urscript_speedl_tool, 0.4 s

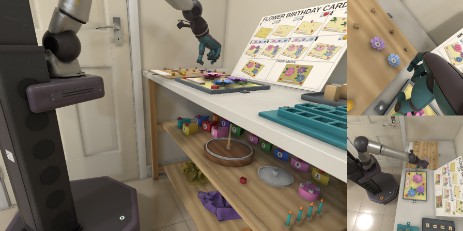R 151 64 918, 0 100 0, 78 0 62, 32, tips 16 14 108, 15 80 110, 6 43 74, -10 40 66, -21 39 60. Base. Camera 901, 0 31 95, 100 0 0

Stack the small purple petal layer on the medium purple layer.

speedl(in_tool([0.154, 0.128, 0.013, -0.01, 0.00, -0.46]), a=5)
rq_move(169)
set_thumb([0.000, 0.000, 0.000])
set_index([0.000, 0.000, 0.000])
set_middle([0.000, 0.000, 0.000])
set_ring([0.000, 0.000, 0.000])
set_little([0.000, 0.000, 0.000])
set_base([0.000, 0.000, 0.000])
